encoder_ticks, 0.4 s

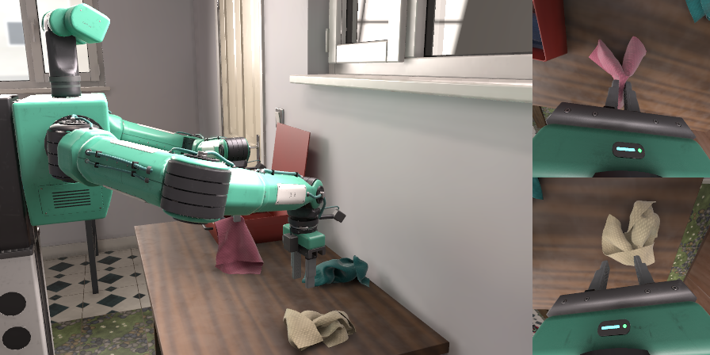R joints 87 64 -102 105 85 -76 31, 548 -382 128, 0 0 -100, 17 -98 0, 46. L joints 70 20 -78 107 73 -100 86, 494 5 168, 0 0 -100, 4 -100 0, 11. Torso joints 685. Base. Camera 130 -1332 618, 32 92 -23, 94 -33 -2
3032,2781,892,3239,3011,1185,2402,46,2845,2274,1162,3266,2883,910,3026,11,685,0,0,2048

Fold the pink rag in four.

3032,2781,892,3239,3011,1185,2402,46,2845,2274,1162,3266,2883,910,3026,6,685,0,0,2048
